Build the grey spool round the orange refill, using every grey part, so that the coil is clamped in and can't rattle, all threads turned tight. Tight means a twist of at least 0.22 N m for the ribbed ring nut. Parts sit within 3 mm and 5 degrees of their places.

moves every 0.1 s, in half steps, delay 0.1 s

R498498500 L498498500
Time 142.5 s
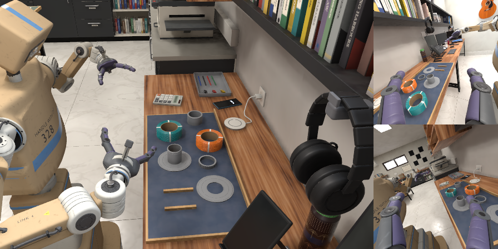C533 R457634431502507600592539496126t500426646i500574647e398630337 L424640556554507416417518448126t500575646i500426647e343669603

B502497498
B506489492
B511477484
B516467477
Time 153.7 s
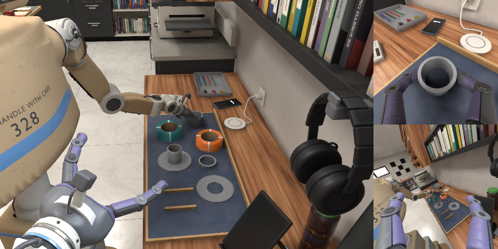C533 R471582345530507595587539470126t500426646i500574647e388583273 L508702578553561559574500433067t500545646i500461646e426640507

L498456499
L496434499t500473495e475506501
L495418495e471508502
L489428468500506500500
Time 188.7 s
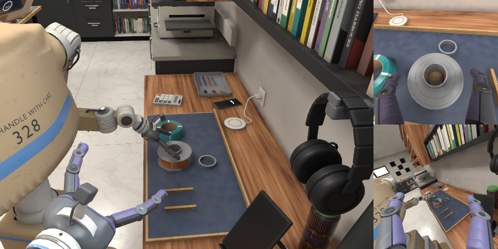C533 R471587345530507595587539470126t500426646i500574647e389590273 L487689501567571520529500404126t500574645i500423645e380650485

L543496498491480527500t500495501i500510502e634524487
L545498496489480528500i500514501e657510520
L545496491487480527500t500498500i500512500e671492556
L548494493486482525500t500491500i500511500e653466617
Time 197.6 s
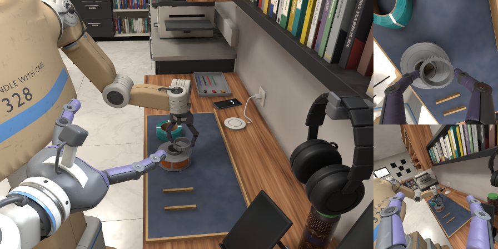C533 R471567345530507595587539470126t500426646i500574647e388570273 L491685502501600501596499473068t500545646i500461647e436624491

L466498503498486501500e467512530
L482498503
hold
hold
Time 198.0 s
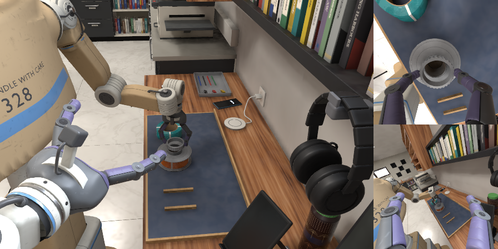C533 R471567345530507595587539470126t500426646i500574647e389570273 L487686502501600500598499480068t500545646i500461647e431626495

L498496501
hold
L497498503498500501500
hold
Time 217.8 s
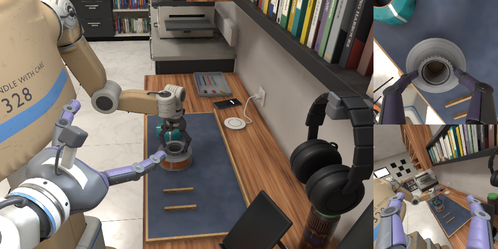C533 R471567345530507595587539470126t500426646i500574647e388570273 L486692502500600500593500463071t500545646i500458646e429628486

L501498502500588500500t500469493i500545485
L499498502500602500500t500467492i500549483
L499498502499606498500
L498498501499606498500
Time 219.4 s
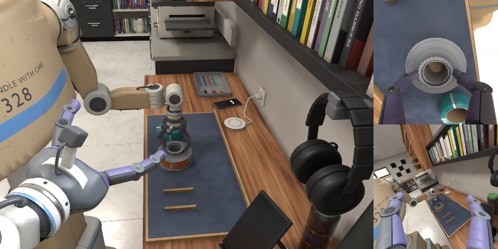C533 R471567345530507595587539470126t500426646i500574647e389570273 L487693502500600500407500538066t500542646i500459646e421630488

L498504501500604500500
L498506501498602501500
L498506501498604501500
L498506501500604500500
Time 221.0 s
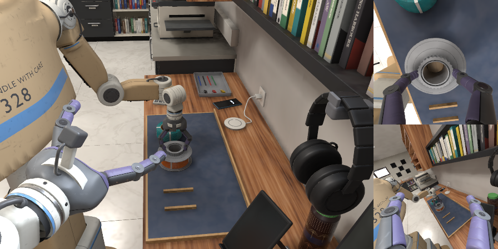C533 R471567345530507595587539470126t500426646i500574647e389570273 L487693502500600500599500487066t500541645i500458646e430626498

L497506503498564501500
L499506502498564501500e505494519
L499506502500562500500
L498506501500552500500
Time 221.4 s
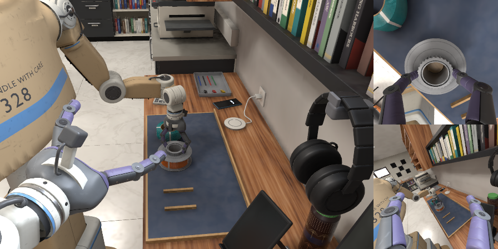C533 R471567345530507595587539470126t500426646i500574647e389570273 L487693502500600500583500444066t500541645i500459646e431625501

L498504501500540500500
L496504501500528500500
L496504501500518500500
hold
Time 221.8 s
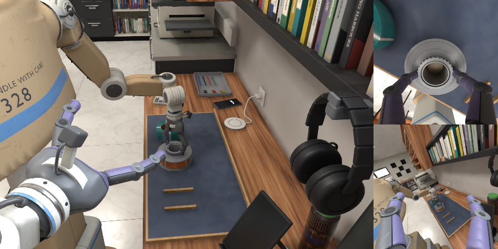C533 R471567345530507595587539470126t500426646i500574647e389570273 L487693502501600500569500427066t500541645i500459646e432624504

L499504502499504502500
hold
L496504501500502500500
hold
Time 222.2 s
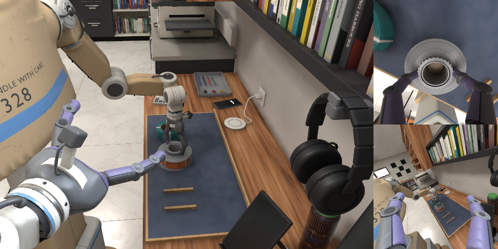C533 R471567345530507595587539470126t500426646i500574647e389570273 L487693502500600500568500427066t500541645i500459646e432623504

hold
Lt500476496i500537491
L498502501t500492499i500513499
Lt500501500i500499500
L498500501t500503500i500497500
Lt500505500i500496500
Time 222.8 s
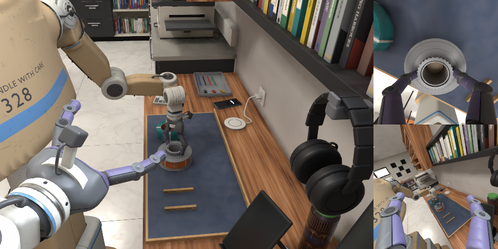C533 R471567345530507595587539470126t500426646i500574647e389570273 L487693502500600500567500426071t500543645i500456646e432623504

Lt500517500i500485500
L497498503t500518500i500481500
Lt500513500i500486500
Lt500504500i500495500
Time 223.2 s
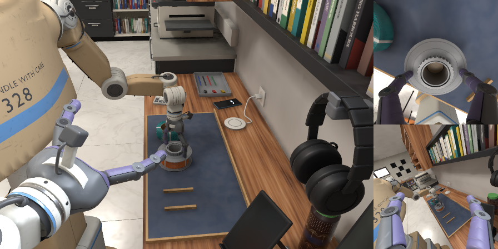C533 R471567345530507595587539470126t500426646i500574647e388570273 L487694502500600500567500426105t500561645i500439646e432623504

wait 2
L498496501
R496488501e504496501 L500488500e511476524
R496472501e504480501 L498472501e513458530
R497458503e504464501 L495458505e508454514
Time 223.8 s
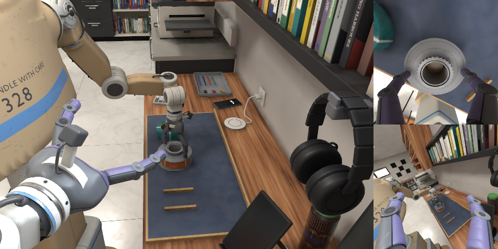C533 R471565345530507595587539470126t500426646i500574647e389568273 L487692502500600500567500426106t500561646i500439646e433619507

R497448503e506458500 L499446502e498472463
R496448501e506458500 L498446501e496476449
R496454501e506462500 L493456498e497470474
R498456501e504462501 L496456499e500462492
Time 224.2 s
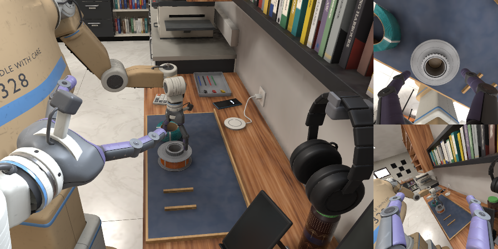C533 R471555345530507595587539470126t500426646i500574647e389558273 L487681502500600499567499426106t500561646i500439646e432612501

R497458503e504462501 L497458503e500458500
R497464503e502462501 L499464502e510438549
R497478503e502472501 L498480501e511442561
L493494504
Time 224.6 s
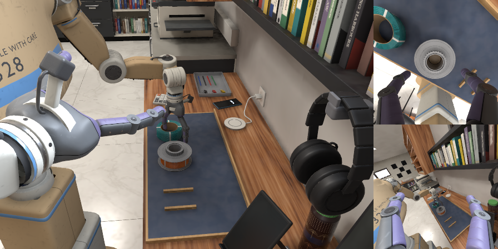C533 R471547345530507595587539470126t500426646i500574647e389550273 L487674502500600501567500426106t500561646i500439646e433601508

hold
hold
hold
hold
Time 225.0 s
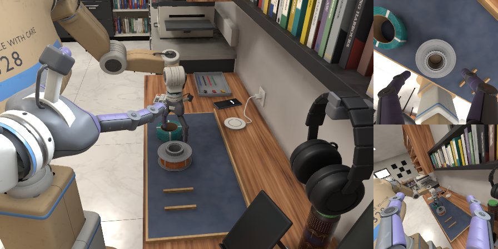C533 R471547345530507595587539470126t500426646i500574647e389550273 L487674502500600500567500426106t500561646i500439646e433601509

hold
hold
hold
hold
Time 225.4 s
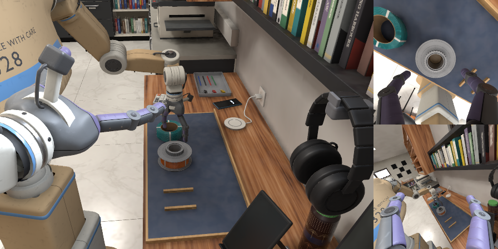C533 R471547345530507595587539470126t500426646i500574647e389550273 L487674502500600500567500426106t500561646i500439646e433601509

hold
hold
hold
hold
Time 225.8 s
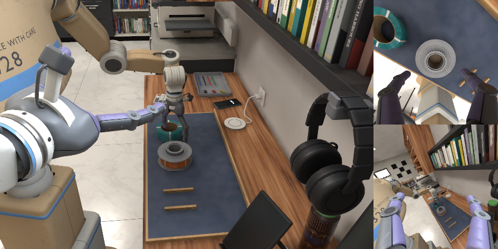C533 R471547345530507595587539470126t500426646i500574647e389550273 L487674502500600500567500426106t500561646i500439646e433601509

done
